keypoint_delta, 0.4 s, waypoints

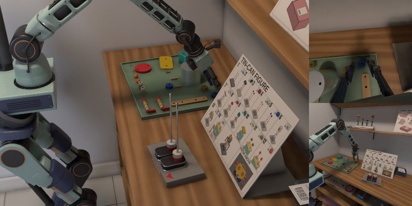R 203 941 1589, 42 89 19, 40 0 -92, 44. Base. Camera 1012, -2 54 84, 100 4 0

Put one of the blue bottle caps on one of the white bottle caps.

R499535499498500499499500500 B500500500
